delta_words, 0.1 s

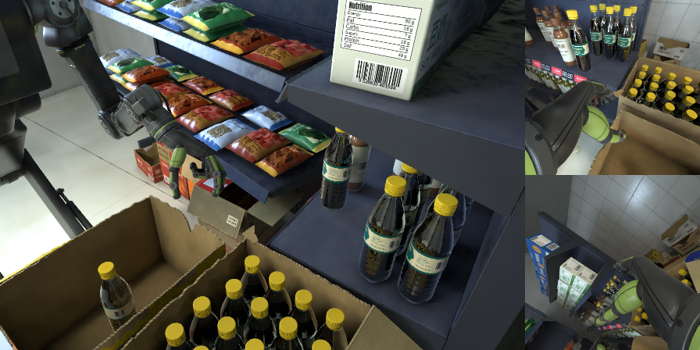R -359 257 312, 65 -16 74, 74 -10 -67, 96, tips 15 -12 123, 21 106 124, 4 106 125, -13 107 122, -28 104 102. L -140 504 633, 5 80 -60, -100 0 -9, 65, tips 15 -6 124, 24 -87 125, 6 -87 125, -10 -41 66, -21 -40 59. Camera 1323, 0 59 81, 100 0 0

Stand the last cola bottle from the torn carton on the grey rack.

R right 0 tipaway 0 L left 45 down 19 near 22 cw 6 tipleft 1 open 1t500501500i500500500m501500500r500500500l500500500
